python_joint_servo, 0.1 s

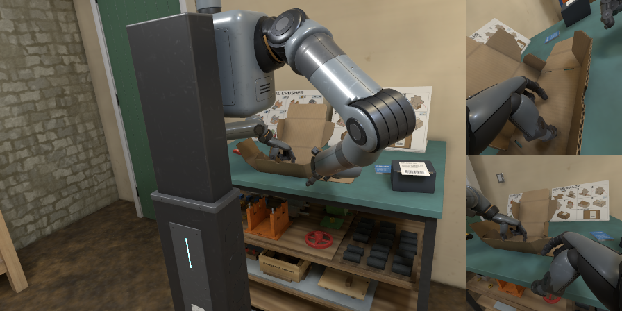R joints -39 51 -30 123 27 0 43, 318 -167 52, 14 70 -70, 99 -4 16, 37, tips 17 10 124, 27 83 125, 6 44 75, -13 40 67. L joints 9 25 -47 102 21 -53 4, 472 18 19, 0 0 -100, -68 73 0, 38, tips 16 -10 124, 27 -84 125, 6 -44 73, -13 -40 65. Torso joints 759. Base. Camera -664 -507 482, 79 54 -30, 53 -84 -10
right.servo_j([-0.678, 0.885, -0.516, 2.146, 0.470, -0.005, 0.747])
right.gripper.move(0.037)
right.move_thumb(0.017, 0.010, 0.124)
right.move_index(0.027, 0.083, 0.125)
right.move_middle(0.006, 0.044, 0.075)
right.move_ring(-0.013, 0.040, 0.067)
left.servo_j([0.166, 0.428, -0.818, 1.781, 0.372, -0.926, 0.073])
left.gripper.move(0.038)
left.move_thumb(0.016, -0.010, 0.124)
left.move_index(0.027, -0.084, 0.125)
left.move_middle(0.006, -0.044, 0.073)
left.move_ring(-0.013, -0.040, 0.065)
torso.move(0.759)
base.move(0.000, 0.000, 0.000)

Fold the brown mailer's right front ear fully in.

right.servo_j([-0.568, 0.859, -0.576, 2.030, 0.496, 0.026, 0.740])
right.move_ring(-0.013, 0.040, 0.066)
left.servo_j([0.160, 0.423, -0.826, 1.745, 0.367, -0.901, 0.065])
left.gripper.move(0.021)
left.move_thumb(0.017, -0.022, 0.123)
left.move_index(0.026, -0.072, 0.124)
left.move_middle(0.006, -0.044, 0.070)
left.move_ring(-0.013, -0.040, 0.062)
